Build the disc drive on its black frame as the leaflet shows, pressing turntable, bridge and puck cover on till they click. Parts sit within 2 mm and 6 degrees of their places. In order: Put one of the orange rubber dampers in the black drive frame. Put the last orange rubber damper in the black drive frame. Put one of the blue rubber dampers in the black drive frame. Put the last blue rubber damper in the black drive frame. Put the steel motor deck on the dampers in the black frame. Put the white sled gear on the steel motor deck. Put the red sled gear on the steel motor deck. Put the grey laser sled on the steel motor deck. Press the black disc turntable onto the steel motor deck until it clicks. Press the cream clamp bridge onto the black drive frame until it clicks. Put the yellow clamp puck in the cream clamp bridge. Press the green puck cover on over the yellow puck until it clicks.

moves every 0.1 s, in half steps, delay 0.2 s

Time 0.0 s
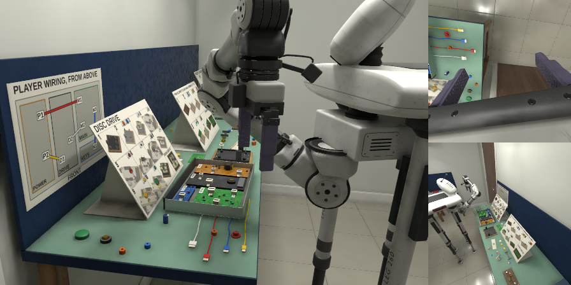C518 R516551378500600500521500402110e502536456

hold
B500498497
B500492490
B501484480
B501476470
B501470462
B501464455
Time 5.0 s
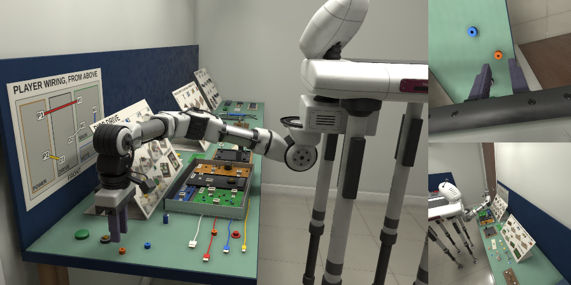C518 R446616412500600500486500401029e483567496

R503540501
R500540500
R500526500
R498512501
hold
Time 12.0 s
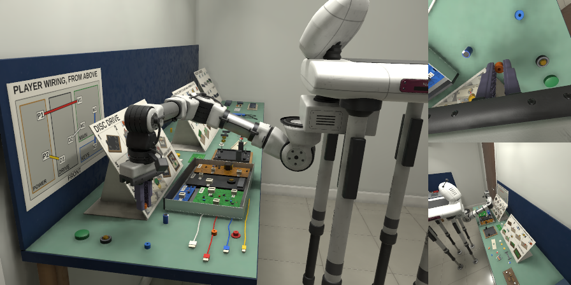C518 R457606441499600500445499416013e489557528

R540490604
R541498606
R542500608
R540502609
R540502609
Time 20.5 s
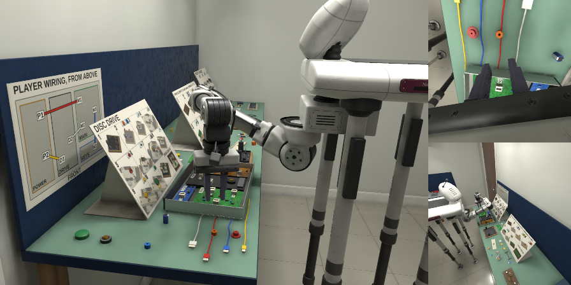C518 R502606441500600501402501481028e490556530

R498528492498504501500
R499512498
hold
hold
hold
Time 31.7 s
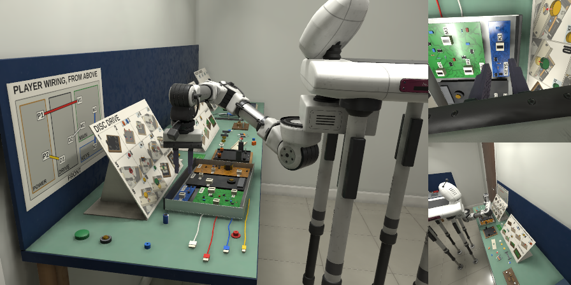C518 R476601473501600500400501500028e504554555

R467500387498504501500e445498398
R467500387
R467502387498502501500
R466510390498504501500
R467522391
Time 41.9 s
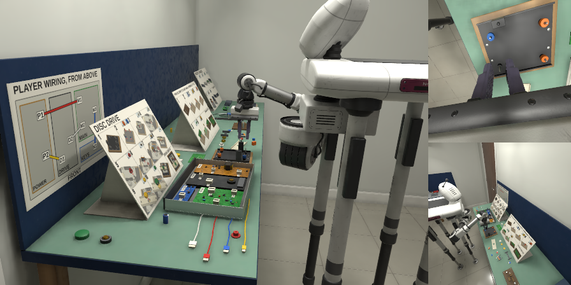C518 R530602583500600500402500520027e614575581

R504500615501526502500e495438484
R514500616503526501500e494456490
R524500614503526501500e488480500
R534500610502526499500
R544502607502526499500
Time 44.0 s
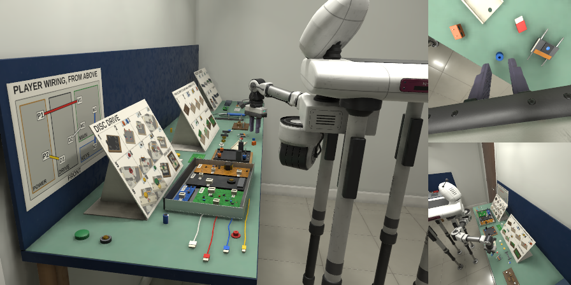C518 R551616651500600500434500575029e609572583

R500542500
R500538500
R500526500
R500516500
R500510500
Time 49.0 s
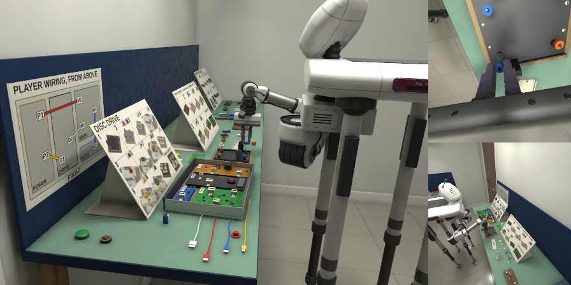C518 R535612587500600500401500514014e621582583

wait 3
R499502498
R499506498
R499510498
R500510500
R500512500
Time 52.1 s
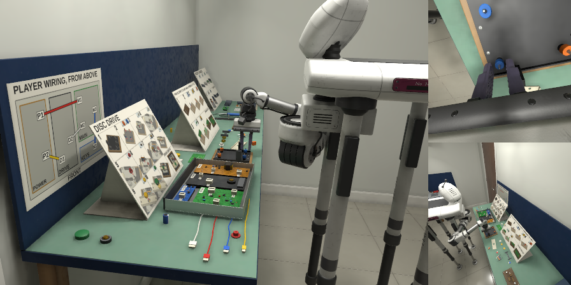C518 R535615587499600500401499514022e621582582

R448454494500498500528e463406501
R418470491500498500500e428436525
R395482489500498500500e402456538
R385490488500496500500e391468540
R384494490
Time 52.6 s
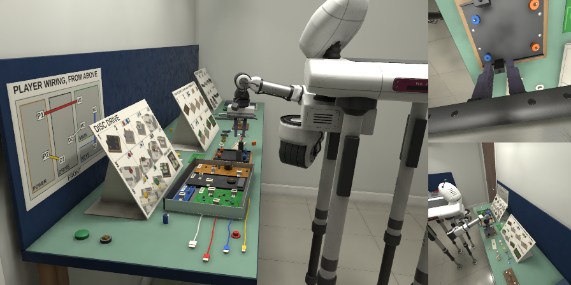C518 R522602586500600500401500512032e608563586

R384498493501498502500
R383500496501496502500
R384502498
R384502502500496500500
R383500508
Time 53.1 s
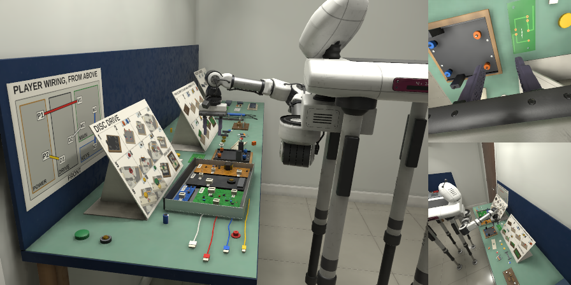C518 R492601583500600500400500509050e578558592

R383500512499498503500
R384500517501498502500
R386502520501496502500
R386506524
R389516525501496502500
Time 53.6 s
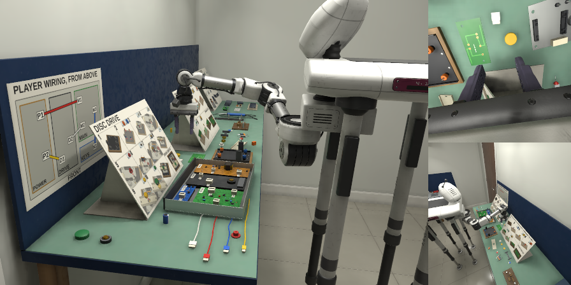C518 R466601585501600499400501508050e555558591

R393528525
R415542521501498502500
R443558518501498502500
R471562513
R489550509
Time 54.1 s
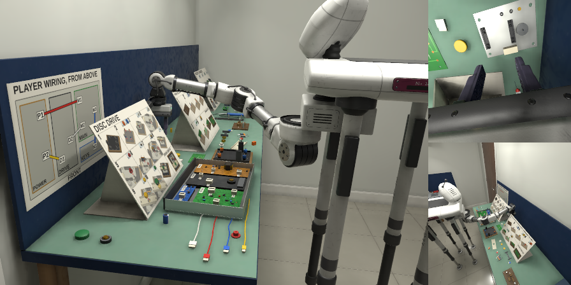C518 R437607590501600499400501505050e526565583

R499530505
R501514502
hold
hold
hold
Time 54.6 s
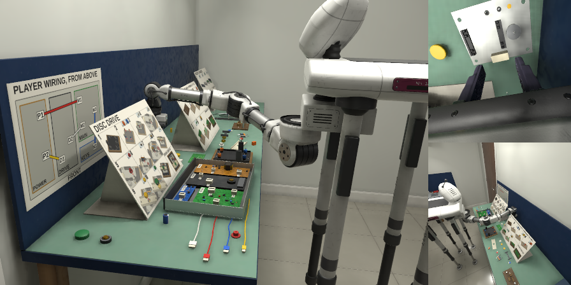C518 R435616592500600500400500504050e525568584

R498506501
R497516499500498500500
R497532499
R500542500
R501538502
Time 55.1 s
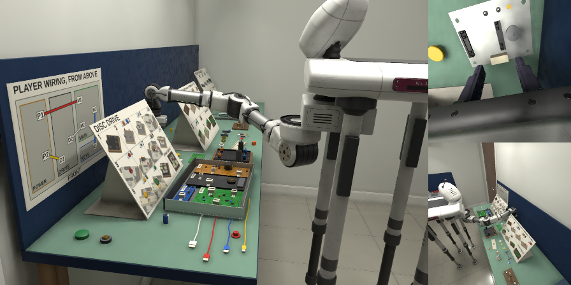C518 R435619591500600500400500503050e525570584

R500526500
R500514500
R500510500
hold
hold
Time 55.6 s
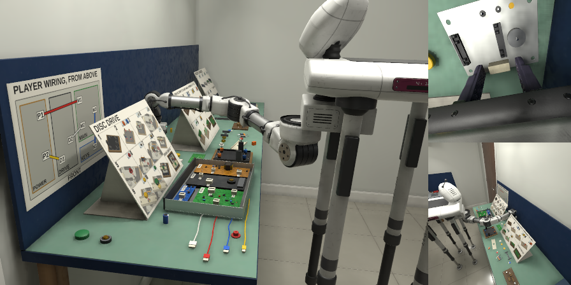C518 R435626592500600500400500503050e525573585

R500500500500500500460
R500500500500500500460
R500500500500500500460
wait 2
R500500500500500500465
hold
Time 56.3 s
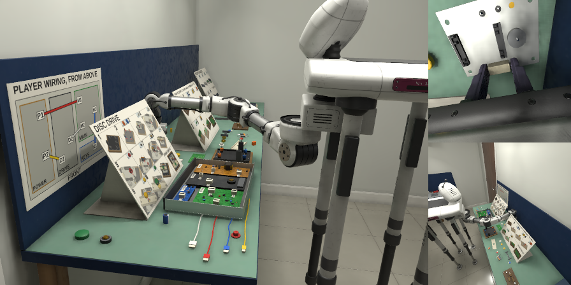C518 R435626592500600500400500503032e525573585

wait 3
R502484499
R503464498
R506436499
R506418499500502500500
R508424498499514498500
R511442496499526498500
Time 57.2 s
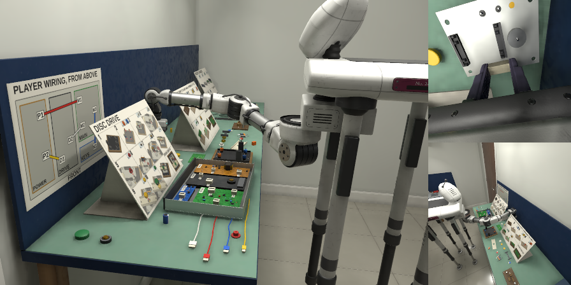C518 R436617592500600500400500503031e526568584

R519460493500536500500
R526468489500540500500
R532474488500542500500
R534480487499542498500
R536486485497542499500
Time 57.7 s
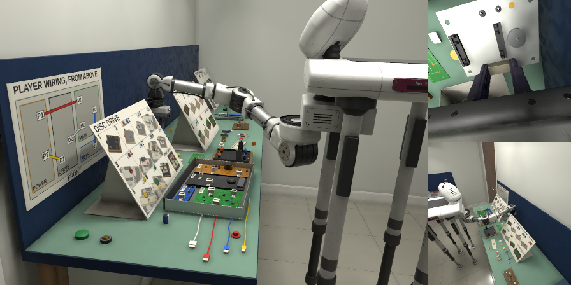C518 R440605590500600500405500530031e530561584

R537488484498542501500
R540490485500542500500
R540492485500544500500
R537494484500544500500
R537496484497542499500e540478504
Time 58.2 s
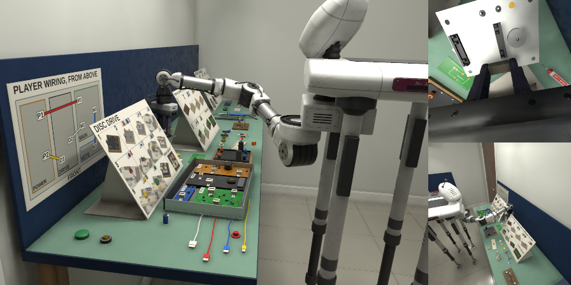C518 R450602586500600500422500563031e540557587

R539496483497542499500e538486505
R539496483500542500500e538504512
R539498483500542500500e536508513
R539500483500542500500
R539500483499544498500
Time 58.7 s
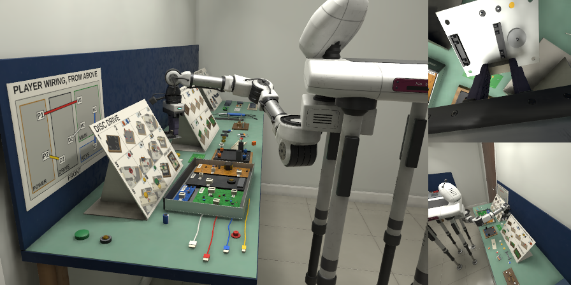C518 R459601582500600500451500587031e550555589

R539498483499542498500e536500506
R539498483498542501500e535514512
R539500483500542500500e536508509
R539498483500544500500
R539500483500542500500
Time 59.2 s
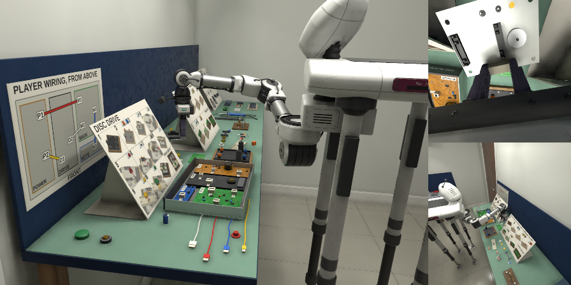C518 R469601578500600500488500599031e560555591

R538500486500542500500e534508505
R538500486499542498500e531518509
R538500486499544498500
R540498485500542500500
R540498485500542500500e540492497
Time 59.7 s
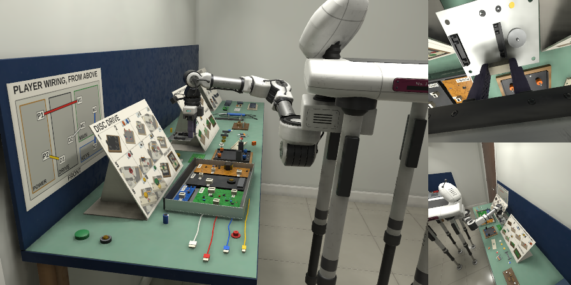C518 R478601575500600500522500598031e567555592

R541498487500542500500e535514504
R539500488500542500500e535514504
R539500488500542500500
R540498490500544500500
R540500490500544500500e539502495
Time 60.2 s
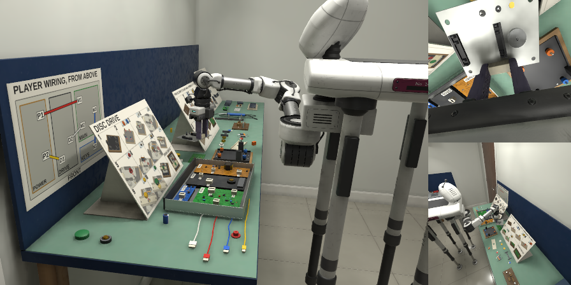C518 R490601571500600500559500580031e578555591

R541500491499542498500e534518503
R543500493499542498500e537512499
R542498496500542500500
R543498497500542500500
R542500500500542500500
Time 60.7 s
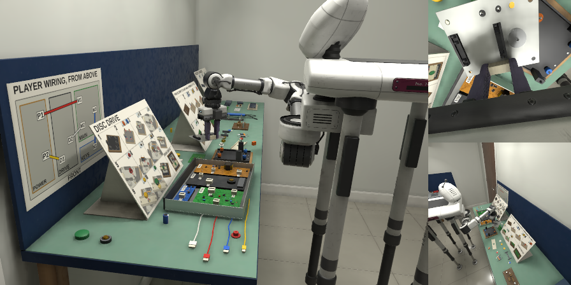C518 R500601569501600500585500552031e589555590

R540502504500542500500e540506490
R541504506500542500500e537526499
R539510507499542498500e537522496
R533520508499542498500
R526528505502542499500
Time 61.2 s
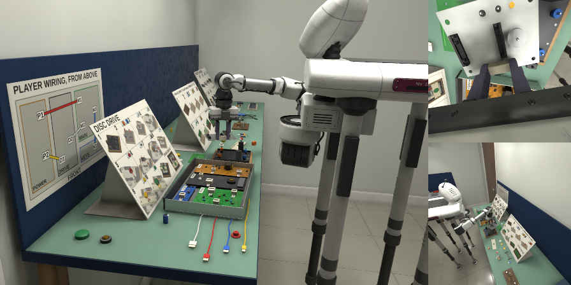C518 R510601569500600500598500521031e598556587

R515530502502534499500
R508528502500524500500
R501518502500512500500
hold
hold
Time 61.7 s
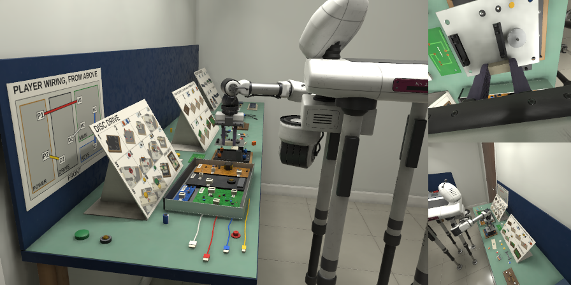C518 R516608570501600499599499487031e605557585

hold
R502498499
R506498499
R508498498500502500500
R511500498
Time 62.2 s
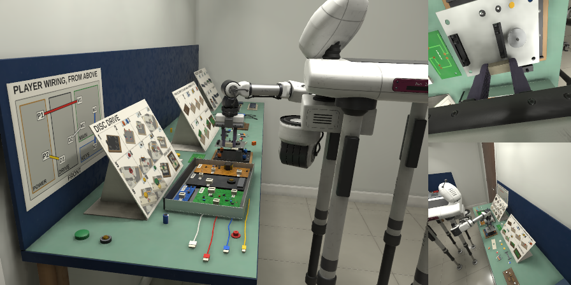C518 R516609570501600500599499487031e605557585

R511500498
R511500498
R508500498
R504506500
R500508500
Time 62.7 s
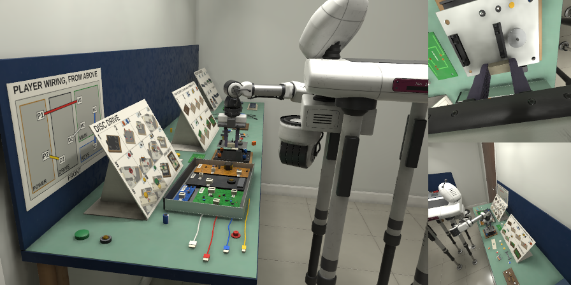C518 R519609570501600499599499486031e608557584

R500510500
R500510500
R500510500
R500510500
R500510500
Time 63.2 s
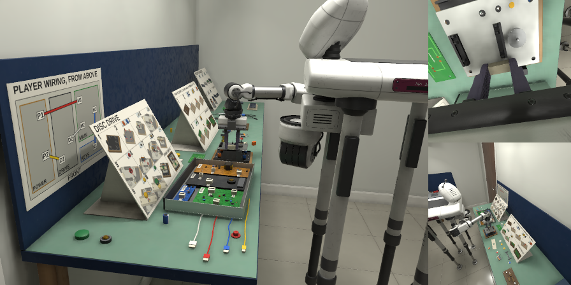C518 R519612570501600499599499486031e608558584

R501510502
R500510500
R500510500
R500510500
R500510500
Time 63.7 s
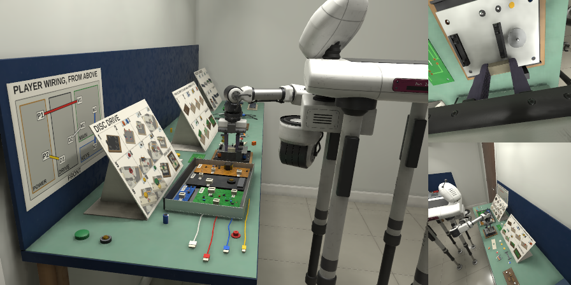C518 R519615570501600499599499486031e608559584

R500510500
R500508500
hold
hold
hold
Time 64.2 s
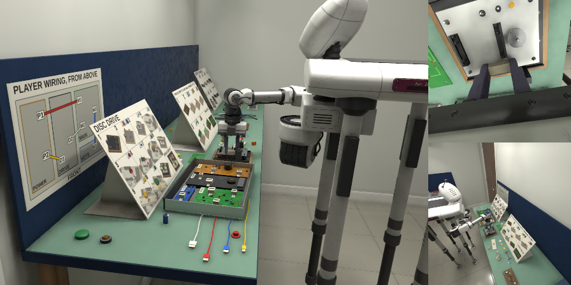C518 R519617570501600500599499486031e608560585

R500500500500500500514
R500500500500500500508
hold
hold
hold
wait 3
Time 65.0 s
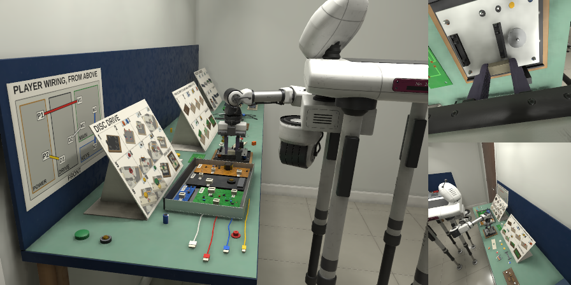C518 R519617570501600500599499486031e608560585

R500494500
R500482500
R500464500
R500448500500502500500
R498442515500508500488
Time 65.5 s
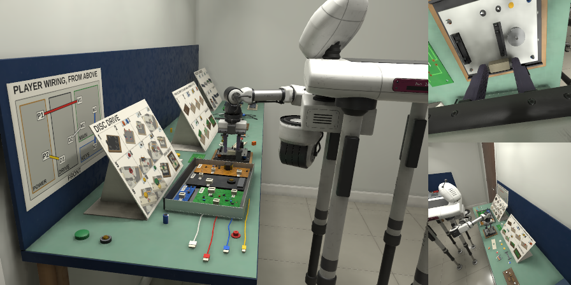C518 R519613570501600500599499486039e608559584

R493450539500516500500
R488464568500524500500e493490500
R485476591500530500500e487496506
R483486606501532502500e481504511
R482492614501534502500e474524523
